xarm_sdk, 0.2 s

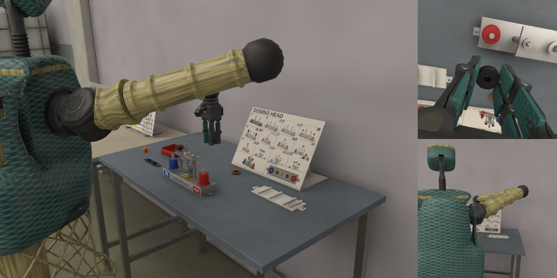R 573 -353 219, -1 -1 -100, 52 86 -1, 28. Base. Camera -678 -1042 668, 83 47 -30, 48 -88 -4
arm.set_servo_cartesian([572.5, -353.1, 218.7, -179.4, 0.0, 148.9])
arm.set_gripper_position(214)
base.move(0.0, 0.0, 0.0)

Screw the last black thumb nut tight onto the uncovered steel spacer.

arm.set_servo_cartesian([561.2, -308.8, 220.2, -179.9, -0.5, 157.9])
arm.set_gripper_position(170)
